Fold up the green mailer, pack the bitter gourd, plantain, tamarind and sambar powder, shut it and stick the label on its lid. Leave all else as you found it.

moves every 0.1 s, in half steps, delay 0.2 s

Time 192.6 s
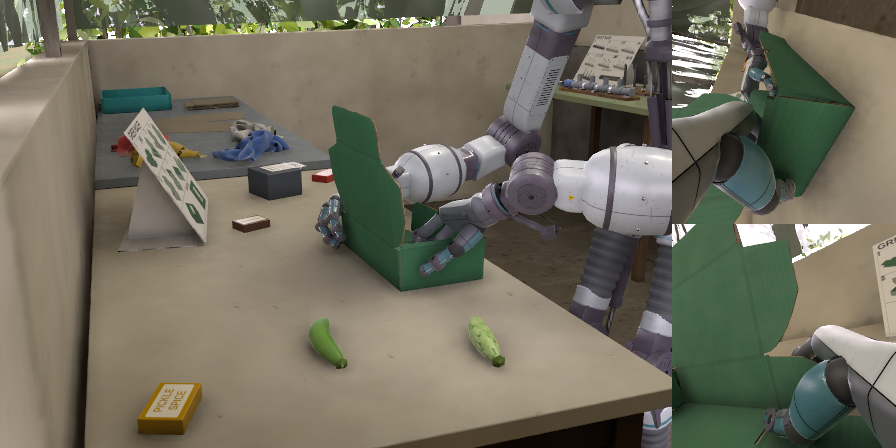C516 R505621636511553416414463466034t530534652i530588655m506588655e616588747 L537612575432571482533507406011t521455652i531423654m506424654e688569530

R525470501t466454490i500510500m500510500 L499502496494500503500
R519488504503504504500t472463489 L502506489485502509500
R509504506t479471489 L502512489482502514500
R510510508t484483492 L502516489483500516500
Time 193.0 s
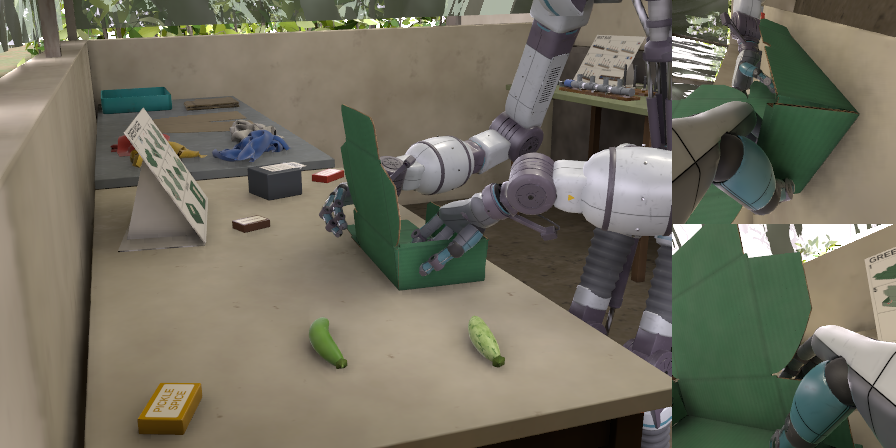C516 R508614635504554416411463472068t511508653i530596655m506597655e619586754 L537613575431570481532505405009t520454651i531424654m506424654e688569530

Rt488489494m500501500 L501524496483500516500
Rt491492495 L502528498482500514500t506489497m500510495
Rt493494496 L502534498481500510500
Rt495497497 L501538496483500505500
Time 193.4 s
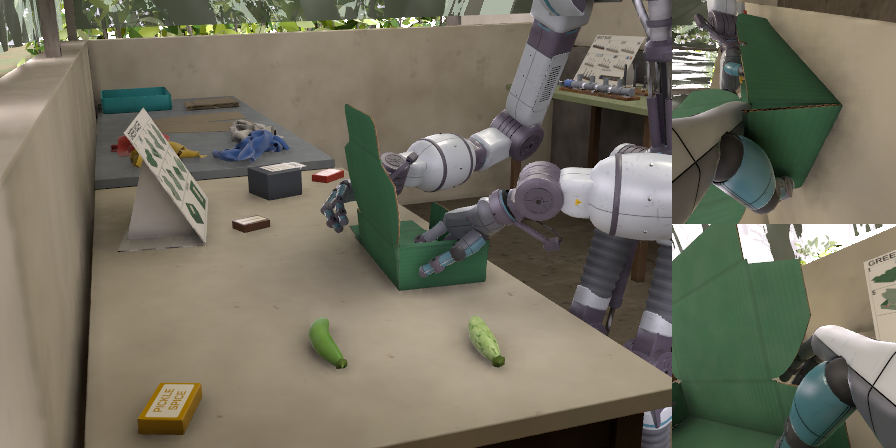C516 R509613636504554416411463472076t507502651i530599655m506599655e620585756 L537614574424559473531497405004t521452651i530428652m506426653e691571532

Rt495495497 L503538493t502484494i499509497m501504499
R498512498500500502500t498501498 L503536493494500503500
Rt500501498
Rt503500499
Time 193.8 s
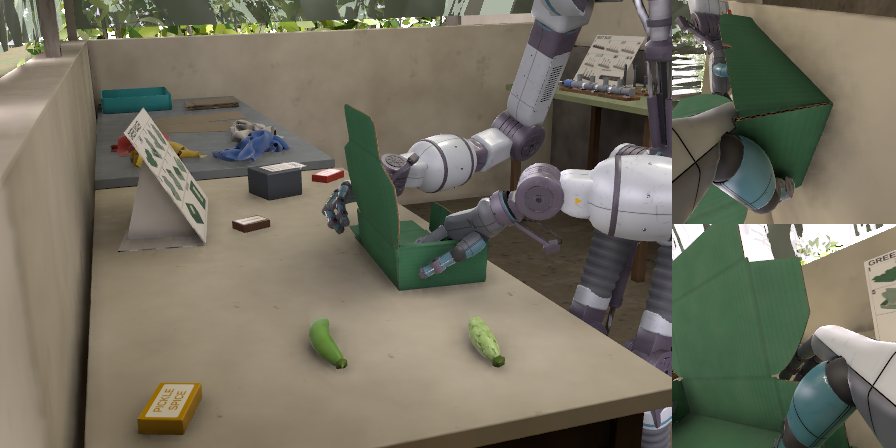C516 R510614637504554416411463472074t510504650i530599655m506599655e620585755 L537615575423556469531490405004t520453651i530428652m506428652e692573534

Rt506501500
R497502494t504503500
Rt502505500
Rt507508503
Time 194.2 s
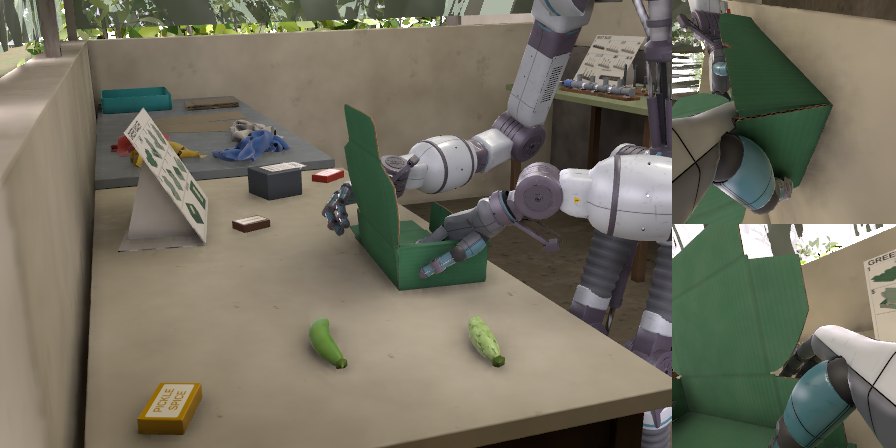C516 R510615637503555416412463472073t515506650i530599655m506599655e621586755 L537615575424557469531490405004t519453651i529428653m506428653e692573534

Rt506508504
hold
Rt499504501
Rt499502500 L501530494
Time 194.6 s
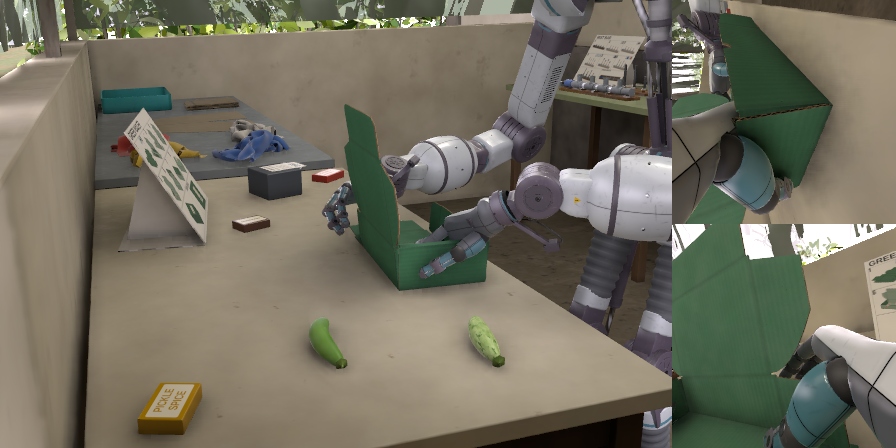C516 R510614636503554416412462472065t522514653i530599655m506599655e621586754 L537615575424557469531490405004t519452651i529428653m506428653e692573534

R498496498 L499520494497500505500
R498490498e490492514 L499510494500500498500
R498486498 L497498493501500494500
R497486496500498500500 L498490492500500492500
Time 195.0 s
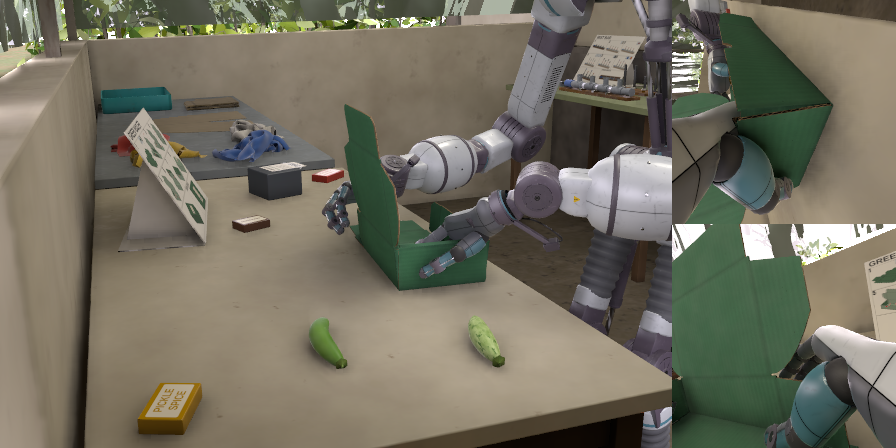C516 R510614636503554416412462472062t521516653i530599655m506599655e621586755 L537615574424557469531489405004t519452651i529428653m506427653e692573534

R493492483500492500500 L502490489501498496500t503483493i500512496m500506498
R486502468500486500500 L507496484502494500500t502489496i500508498m500503499
R482508461500484500500 L510504478504492501500
R482510459500482500500 L511504473504490501500
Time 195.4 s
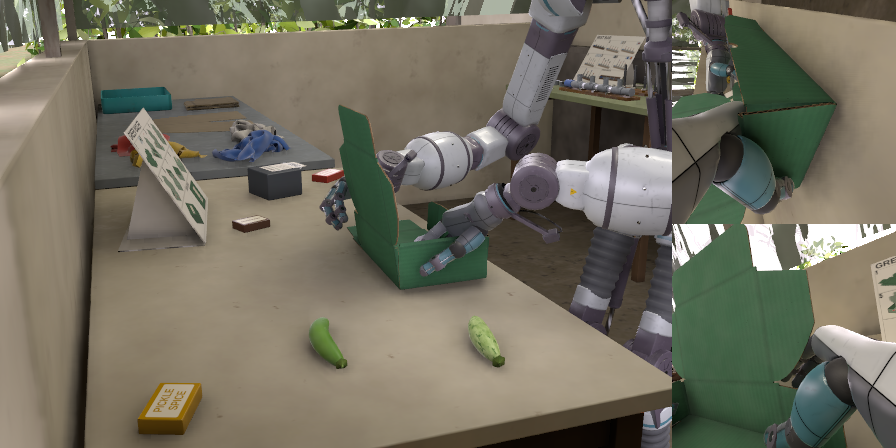C516 R509611634506554416413462469062t521517653i530599655m506599655e618585756 L537613572427561469531489406004t520453651i530428653m506428653e690572532

R482510459502482500500 L513506473504492501500
R483508463502484498500 L512506479502492502500
R490506478502490498500 L506510487499496504500
R497506493500496500500 L504518499497498505500
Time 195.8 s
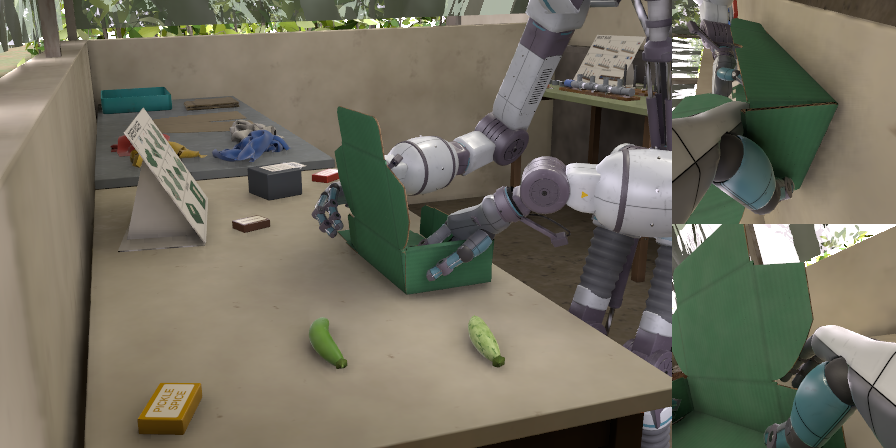C516 R505612625516555418418462458062t521517653i530599655m506599655e608586748 L539613567429561466537492407005t520453651i530428653m506428653e694571532

L505522503493500507500
L503522504493500507500
L503528504493502507500t502486495i500509497m500504499
L504532501493502507500t502483494i500510497
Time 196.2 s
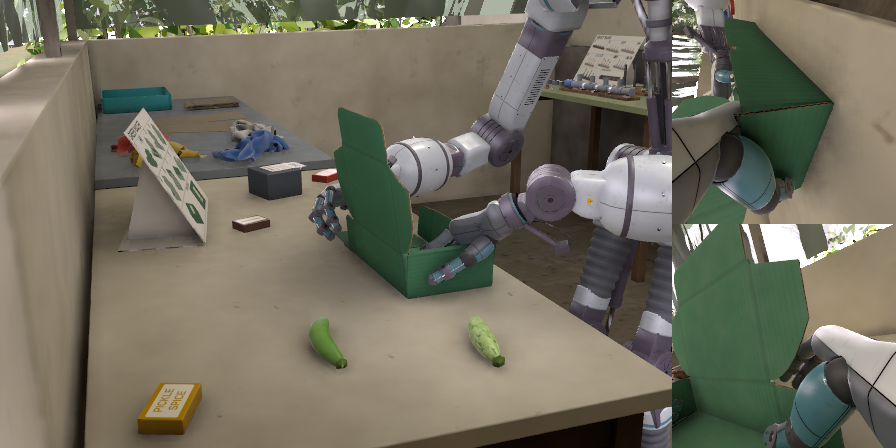C516 R504612623519554418419462456062t521517653i530599655m506599655e604586745 L539614566426557464538491408005t520454651i530428653m506428653e697572534

L504534501493502507500t504481493i500512496m500505498
L504532499
hold
hold
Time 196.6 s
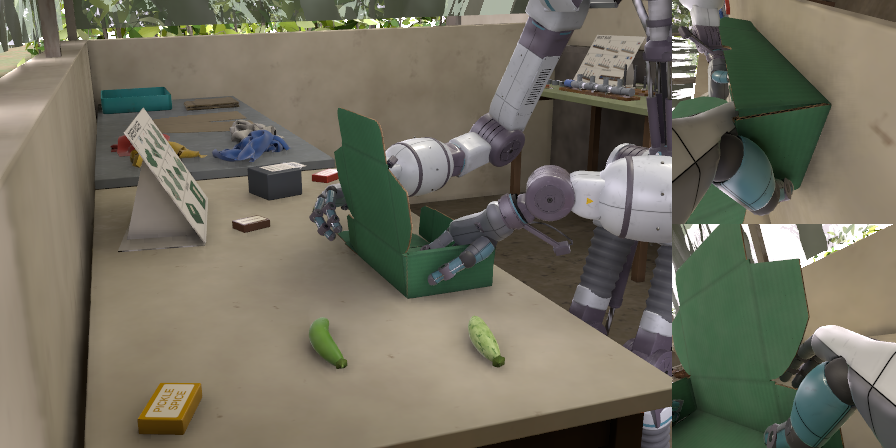C516 R505613624519554418419462456062t521517653i530599655m506599655e605586745 L539615566427557463538489408004t519454651i530429653m506429653e696573535

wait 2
R497496496
R497494496
R498492498
hold
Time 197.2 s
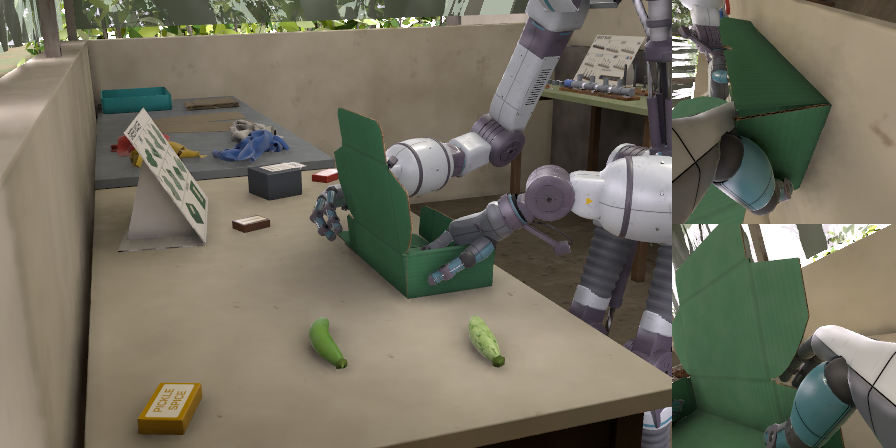C516 R505613624519554418419462456062t521517653i530599655m506599655e605586745 L539615566427557463538490408004t518454651i530429653m506429653e696573535

R498498498
hold
hold
R500506512508502486500
R503510528515504471500
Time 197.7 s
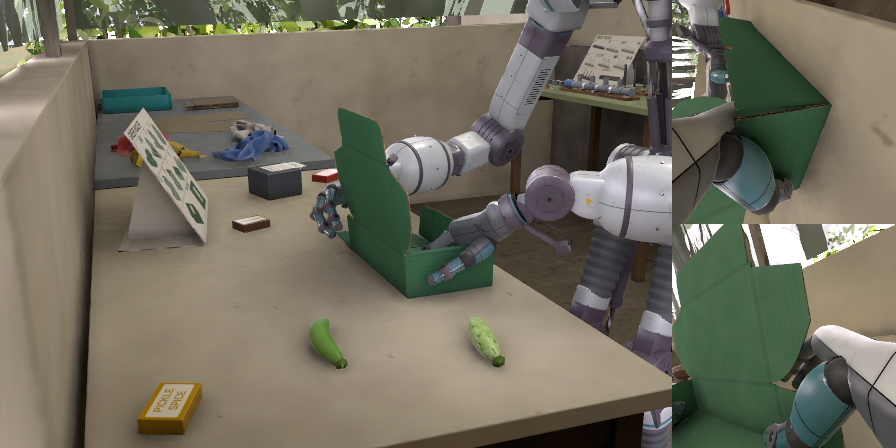C516 R505612624519554418419462456062t521517653i530599655m506599655e604586746 L539615566427557463538490408004t518454651i530429653m506429653e696573535

R501506538521506459500
R501502538524506453500
R495500540525508450500
R493502538525508450500
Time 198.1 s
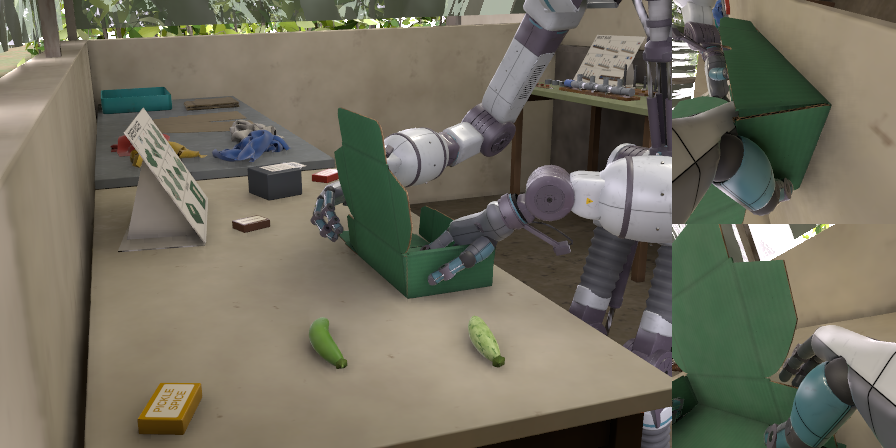C516 R506613629527557423413480455062t521517653i530599655m506599655e599579756 L539615566427557463538489408004t518454651i530429653m506429653e696573535

R486510541519506462500
R484514542514504475500
R500514531508500486500
R519504515503500495500
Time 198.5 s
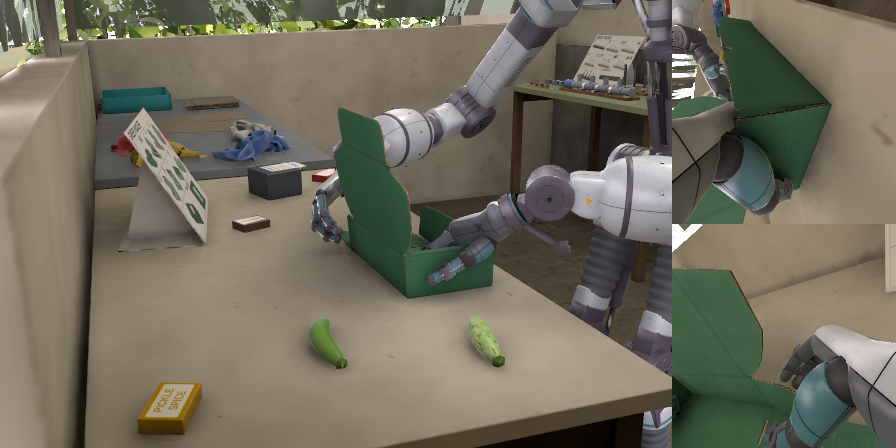C516 R506613637542558430410516460062t521517653i530599655m506599655e588569765 L539615566427557463538490408004t518454651i530429653m506429653e696573535

R535502512500502502500
R541502514501504506500
R545502514501506506500
R546502505501506506500
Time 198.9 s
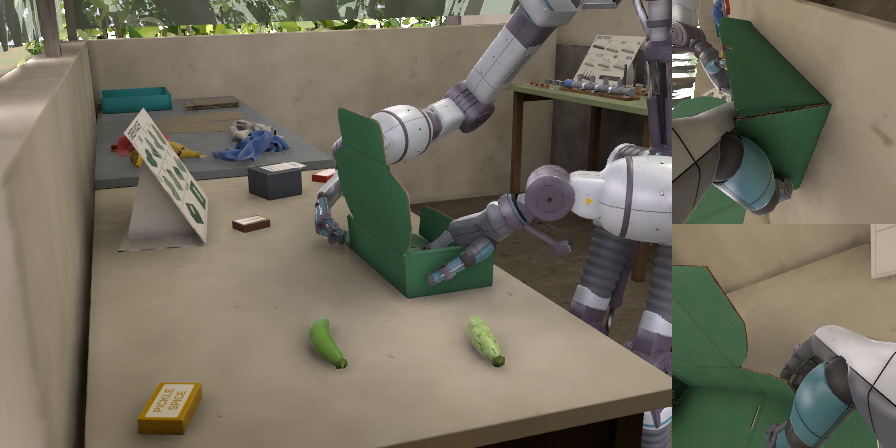C516 R509615643544557431410522462062t521517653i530599655m506599655e590566769 L539615566427557463538490408004t518454651i530429653m506429653e696573534

R548504497501508506500
R550504486500510508500
R554502471499514515500i499498499
R553498457497518519500
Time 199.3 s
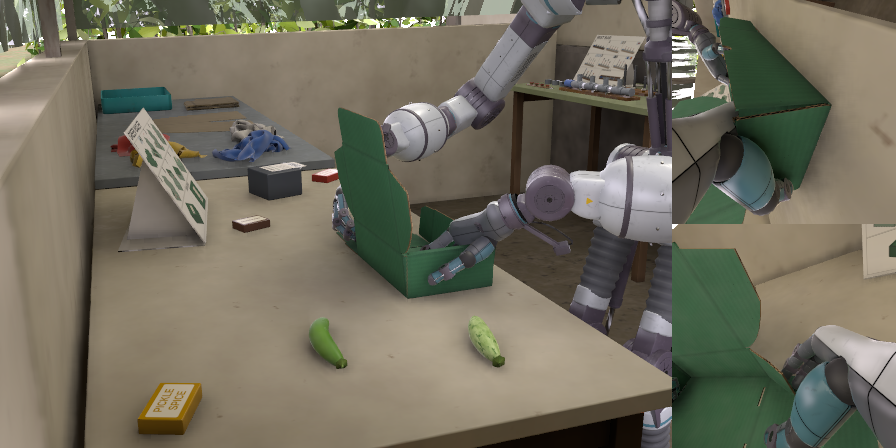C516 R518615645538560430408518466063t521517653i530601655m506599655e599566775 L539615566427557463538489408004t518454651i530429653m506429653e696573534

R545496447498522521500
R535496438500524520500i500498500
R526494432503524514500
R515492428503526506500i501499500
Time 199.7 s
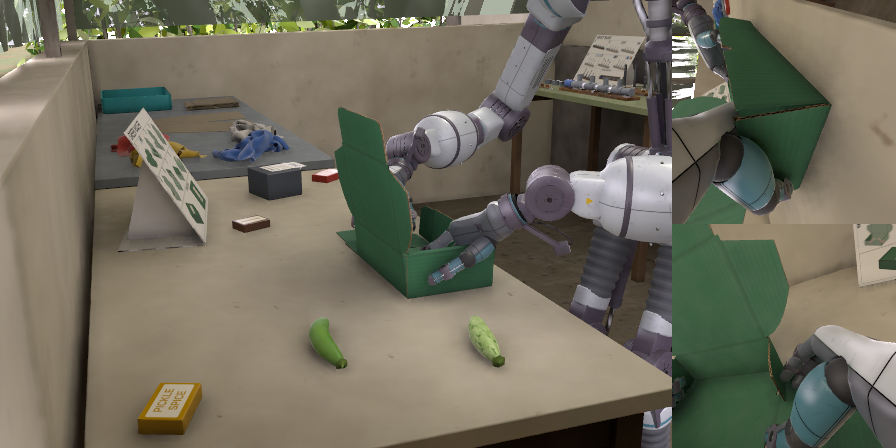C516 R528614637521563425403506478062t521517653i529599654m506599655e618576770 L539615566427557463538489408004t518454651i530429653m506429653e696573534

R501494429504526501500
R491498432504524499500
R485500444504520499500e533532396
R481502455504516499500i501501501e506518434
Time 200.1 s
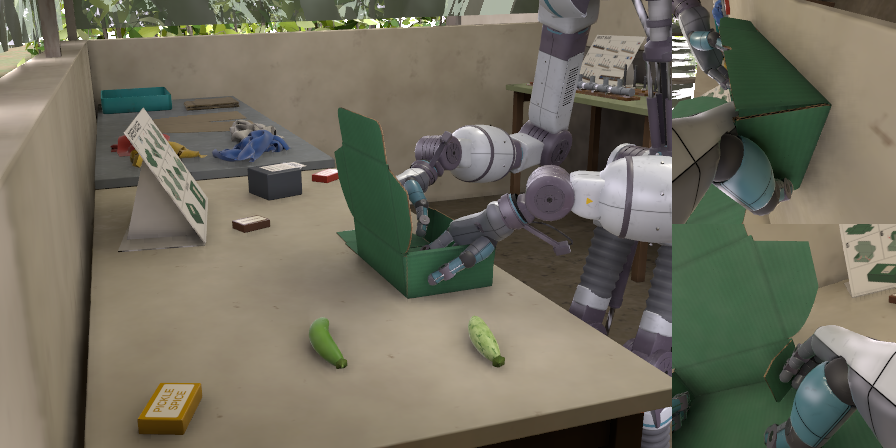C516 R531613624504565424400501496061t521517653i530598654m506599655e639592744 L539615566427557463538489408004t518454651i530429653m506429653e696573534

R482502469502512502500e491510463
R484498483504504501500i500502501
R490486524513484502500e464492535
R490464563521464504500e440478579
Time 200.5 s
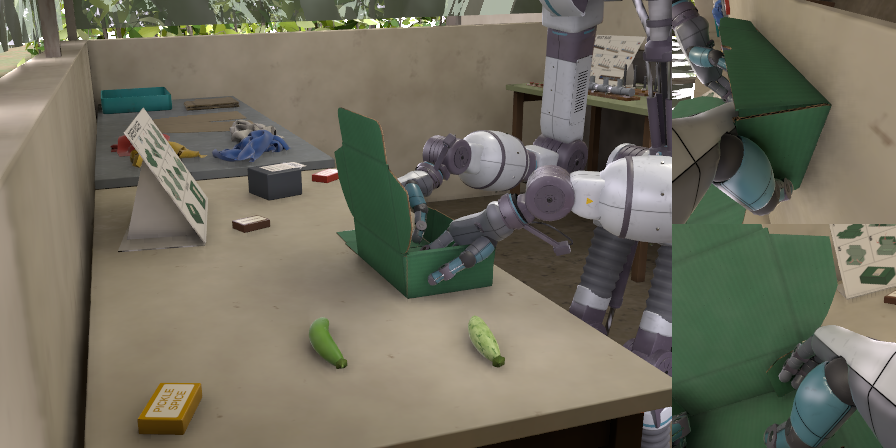C516 R527612615494566425400500508061t521517653i530598655m506599655e642596729 L539615566427557463538489408004t518454651i530429653m506429653e696573535

R490454587526452507500e427468597
R493454591528448507500i500501499e426464592
R496452586527448505500e410448605
R497452582525448505500e395428620
